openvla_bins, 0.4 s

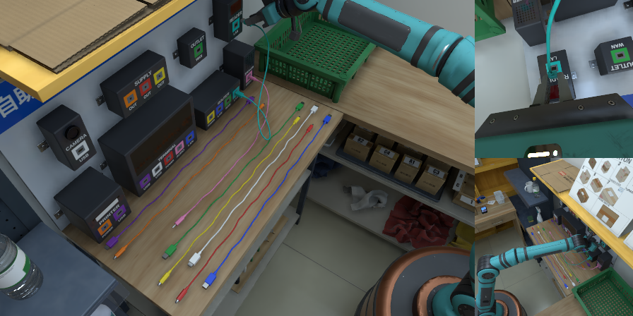R 43 -413 1118, -67 2 74, -56 64 -53, 16. Camera 906, 0 -63 -78

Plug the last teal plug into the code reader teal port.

120 132 140 128 128 128 0
